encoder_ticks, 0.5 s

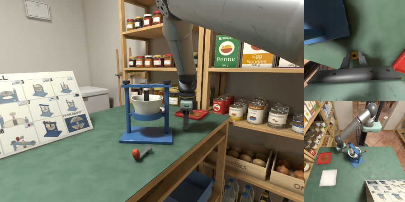R joints 14 61 -43 83 47 55 81, 503 -390 21, 0 0 -100, 49 -87 0, 25. Torso joints 579. Base. Camera 166 212 292, 65 -73 -22, -75 -66 -2
2209,2740,1561,2991,2578,2672,2972,25,579,0,0,2048

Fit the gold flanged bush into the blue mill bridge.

2194,2689,1538,2988,2536,2722,2970,0,579,0,0,2048
